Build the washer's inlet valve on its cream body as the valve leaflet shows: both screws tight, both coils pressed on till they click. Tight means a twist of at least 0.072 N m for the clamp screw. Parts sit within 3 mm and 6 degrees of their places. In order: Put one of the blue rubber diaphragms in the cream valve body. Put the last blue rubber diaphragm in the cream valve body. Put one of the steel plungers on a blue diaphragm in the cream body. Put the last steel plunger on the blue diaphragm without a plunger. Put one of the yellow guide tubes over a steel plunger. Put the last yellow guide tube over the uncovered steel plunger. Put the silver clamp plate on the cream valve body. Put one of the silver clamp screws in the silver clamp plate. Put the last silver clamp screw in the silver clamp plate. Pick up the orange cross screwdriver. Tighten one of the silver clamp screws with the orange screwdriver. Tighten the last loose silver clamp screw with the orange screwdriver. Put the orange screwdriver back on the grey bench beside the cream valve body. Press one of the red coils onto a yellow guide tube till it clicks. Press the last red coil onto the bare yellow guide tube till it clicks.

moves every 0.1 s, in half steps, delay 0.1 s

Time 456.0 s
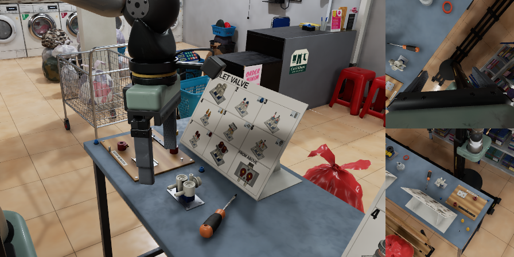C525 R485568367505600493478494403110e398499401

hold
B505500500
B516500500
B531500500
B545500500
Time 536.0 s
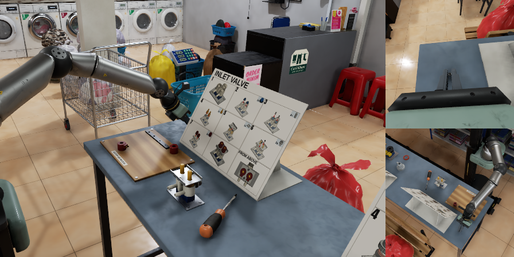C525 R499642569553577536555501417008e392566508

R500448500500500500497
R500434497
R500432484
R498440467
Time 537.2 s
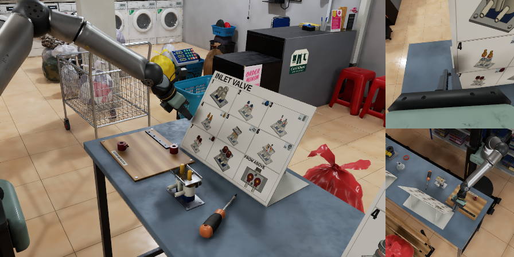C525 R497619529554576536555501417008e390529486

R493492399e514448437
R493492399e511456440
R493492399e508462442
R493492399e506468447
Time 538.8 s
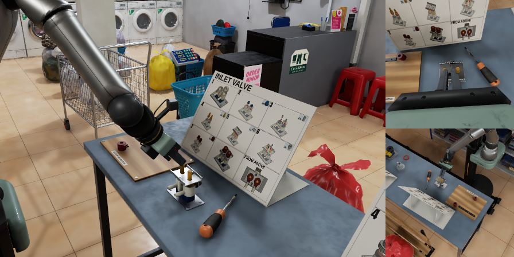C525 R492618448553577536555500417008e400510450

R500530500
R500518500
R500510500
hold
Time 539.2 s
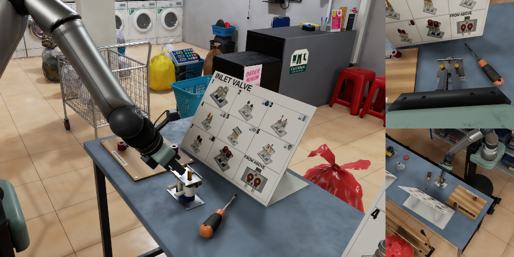C525 R492623448553577536555500417008e403513452

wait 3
R501504499
R501508499
R500510500
R499510499
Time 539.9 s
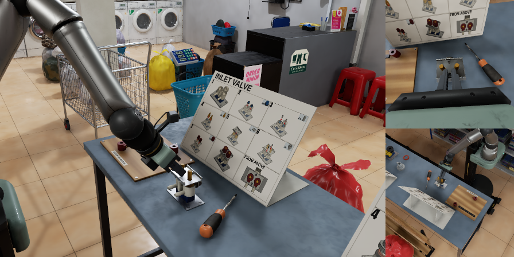C525 R492624448553577536555500417008e404514453

R499508499
R500504500
hold
hold
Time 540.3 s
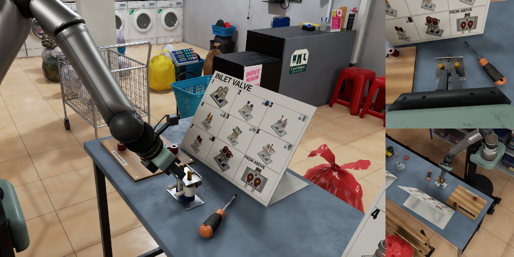C525 R492625448553577535555500417008e405514453

R500502500500500500505
hold
hold
hold
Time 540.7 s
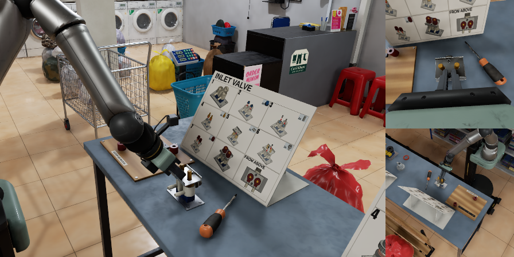C525 R492626448553577536555500417008e405514453

hold
hold
hold
hold
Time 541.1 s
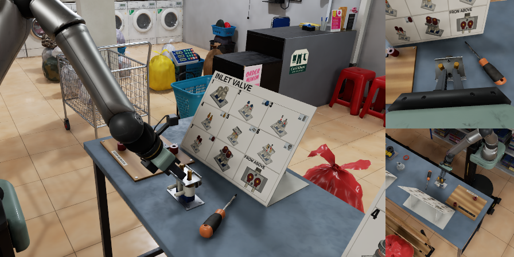C525 R492626448553577536555500417013e405514453

hold
hold
R500486500
R500472500
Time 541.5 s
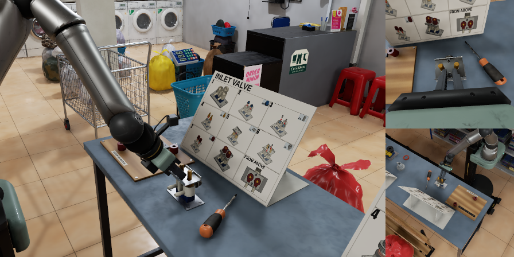C525 R492626448553577535555500417013e404514453

R503460495501496499500
R512460487506492498500
R524478470510484494500
R535502458515476490500
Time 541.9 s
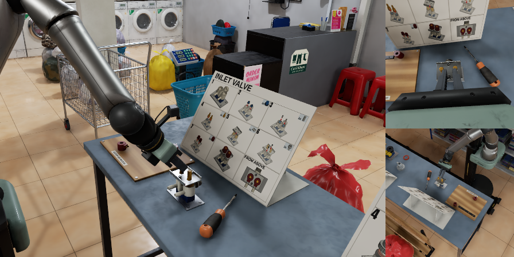C525 R494617446553575540559502419013e404512448

R543516452518474487500
R544520450519474486540
R544520450521474484540
R543520449521474481529
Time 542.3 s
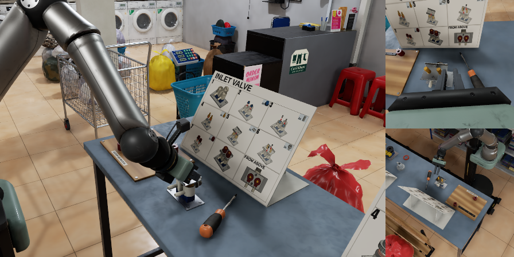C525 R503621435550563560574505433046e425524440

R540520449521476479500
R540524451520480480500
R532530461517486483500
R521534473512490487500
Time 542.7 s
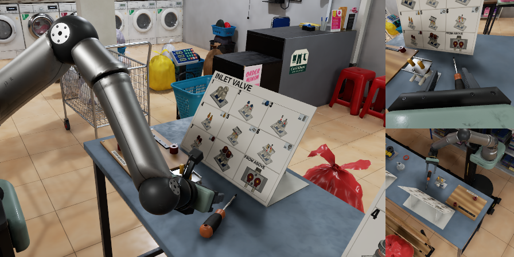C525 R512626424546546576585502448060e440540426

R512538487
R504542496501498499500
R500532500
R500518500
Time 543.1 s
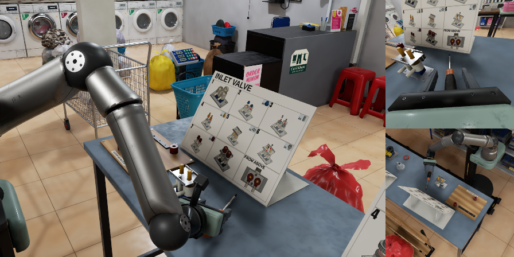C525 R515634422544541580587500451060e445548422

R500508500
hold
hold
R500500500
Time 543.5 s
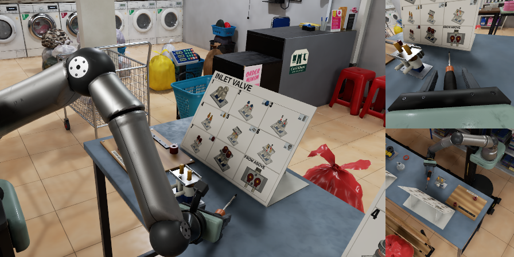C525 R515636422545541580587500451060e445548422

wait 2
R500506500500500500494
R500512500
R500518500500500500493
R497524500500502500500
R497526500e510520502
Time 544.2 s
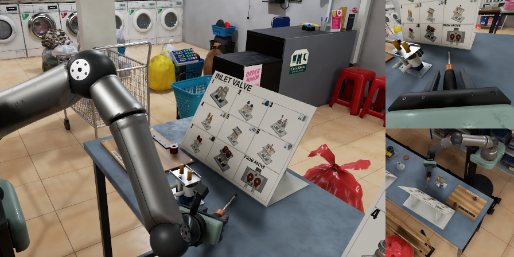C525 R515639422545541580587500451048e446551422

R500520500e508518503
R500514500
R499510499
hold
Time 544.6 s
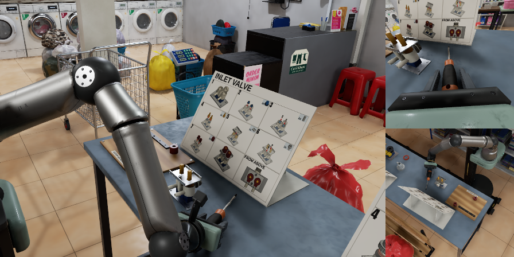C525 R514643422545541579587500450048e447553422

hold
R500500500500500500494
hold
R500500500500500500494
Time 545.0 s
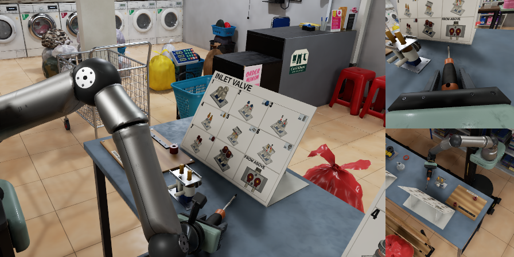C525 R514644422545541579587500450042e447554422

hold
R500500500500500500494
hold
R500500500500500500494
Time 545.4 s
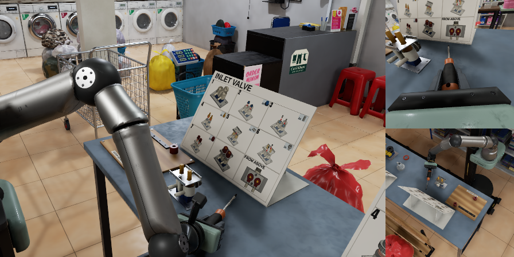C525 R514644422545541579587500450033e447554422

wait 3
R500486500
R500468500
R500446500
R500428500500498497500
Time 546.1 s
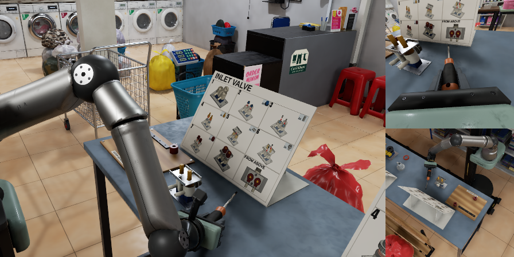C525 R514640422545541579587500450033e446551422

R501424501492494491500
R503432500483488483500
R506444500473478473500
R507456499464468462500e485478522
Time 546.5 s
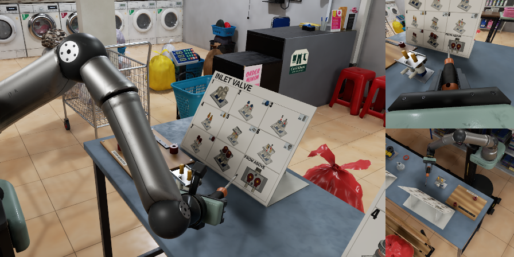C525 R515623422544544578589487457033e439539425

R507462502460462458500e487484525
R507462505459460456500
R509460508459456456500
R509462510459452456500
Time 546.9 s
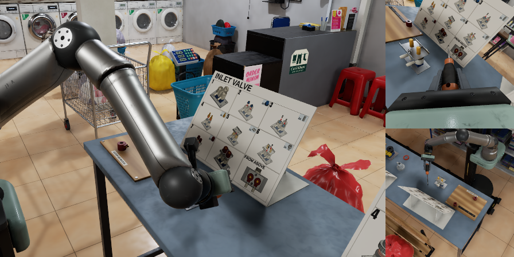C525 R516614422537555575586450494033e436535430

R508462515461450457500
R507460517463450458500
R506460522465448461500
R504460523467446463500
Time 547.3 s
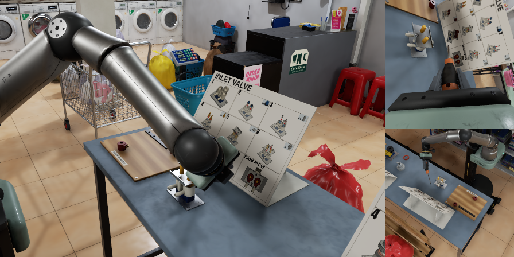C525 R518606426529566569558431542033e433532434

R501462526468444461500e489490521
R500464530470442463500
R497464532472440466500
R494464532474438467500
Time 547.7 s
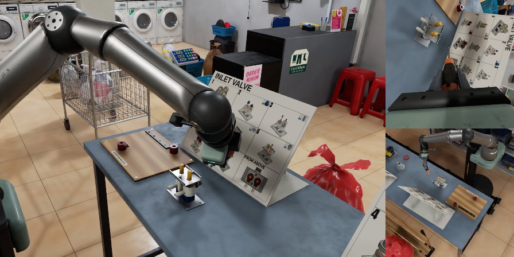C525 R518597432520575563511435575033e430529438

R492468534475436469500
R488470535478434469500
R487472533480434472500
R484472533482434473500e492496518
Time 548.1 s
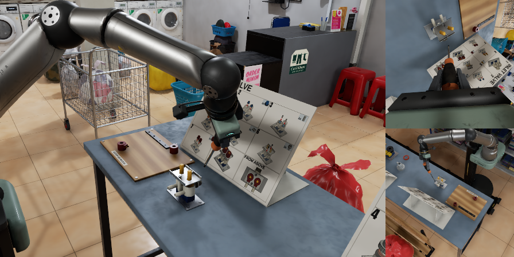C525 R516590439510583555457453577033e427527441

R481476533483432475500
R478478530486430475500
R477478526489428478500
R476480527490428480500
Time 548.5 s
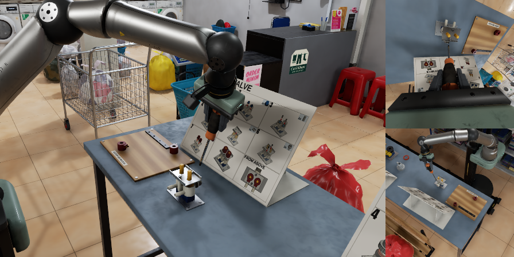C525 R512585445501588548419472552033e425526443

R476480524491428481500
R472480520494428484500
R474482515497426484500
R475482514498426486500
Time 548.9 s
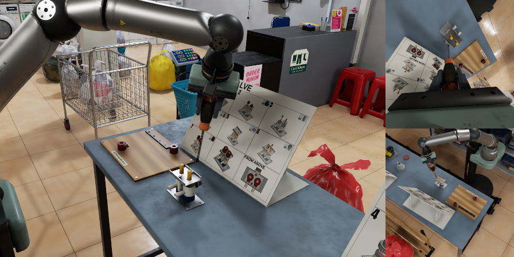C525 R506580451488592537401489494033e423524444

R474484510501426489500e500502506
R475486508503428492500
R480494504503438495500
R484506500503450495500
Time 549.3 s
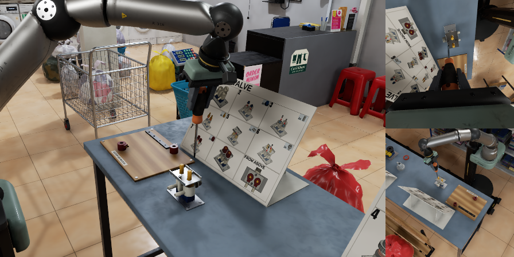C525 R500577453477593528419498442033e423525445

R490522501503466497500
R494534502501480499500
R499542501
R499540499
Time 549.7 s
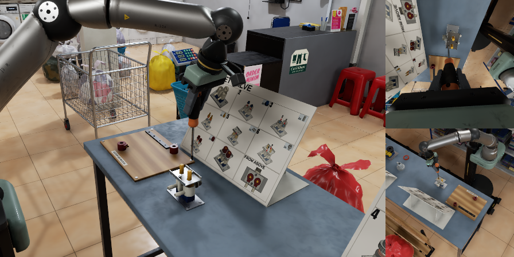C525 R498583454473593524434500425033e424525445

R500530497
R500518500500500500500
R500508500
R500502500
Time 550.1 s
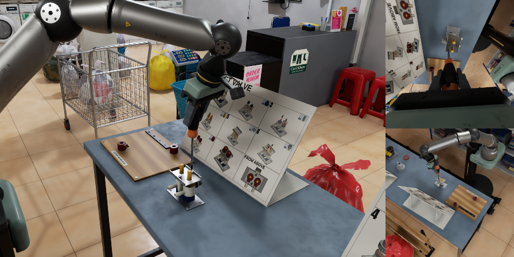C525 R498589453473593524434500425033e424526446

hold
hold
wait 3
R500508500
R500516500
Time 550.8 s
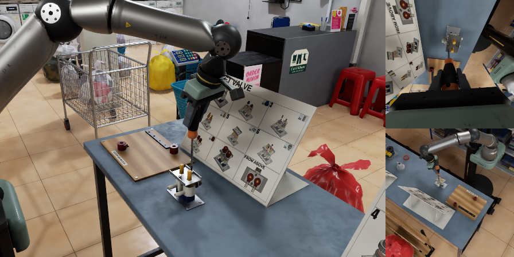C525 R498589453473593524434500425033e424526446

R500512500
hold
hold
R501506499495500494500
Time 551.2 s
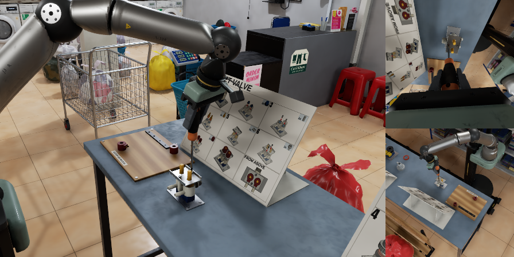C525 R498590453473593524434500425033e424526446

R503506497488500487500
R507506496483500481500
R507506496479500476500
R506506498479500476500e457478530
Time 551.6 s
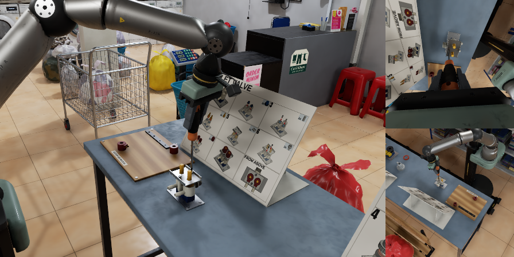C525 R499590453483597516434500425033e420523448

R506504495479500476500
R506504495483500481500
R503504497488500487500
R503504500493500493504
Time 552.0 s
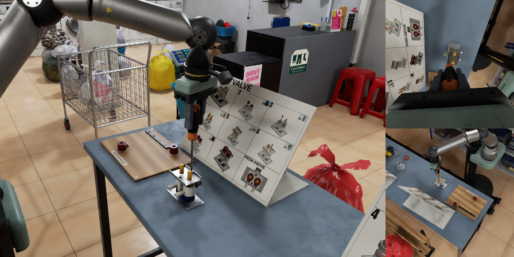C525 R500591452498600502434500425032e411518454

hold
hold
hold
hold
R500504500497528497500
